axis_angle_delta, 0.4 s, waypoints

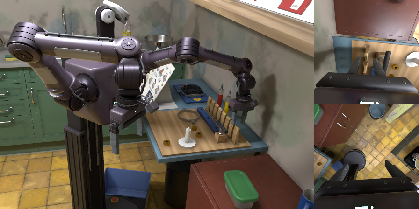R 405 -313 337, 0 0 -100, 0 -100 0, 110. L 560 368 129, 0 0 -100, -69 -72 0, 39. Base. Camera 850 -908 842, -45 77 -46, 85 53 5

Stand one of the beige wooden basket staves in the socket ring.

right position: 0.0 0.0 0.0
left position: 0.1 0.1 -3.3; gripper: 2.6
base: 0.0 0.0 0.0
